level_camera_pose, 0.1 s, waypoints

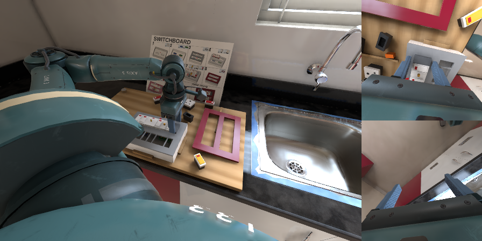R 635 167 -241, 0 100 0, -68 0 74, 110. L -20 380 383, 0 100 0, -34 0 -94, 52. Base. Head 47 43. Camera 468, 0 69 73, 100 0 0
R659542190500600500432500574110 L495595346500600500466500406052 B500500500 E500500

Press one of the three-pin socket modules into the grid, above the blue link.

L494586351500600500467500406055 E499500
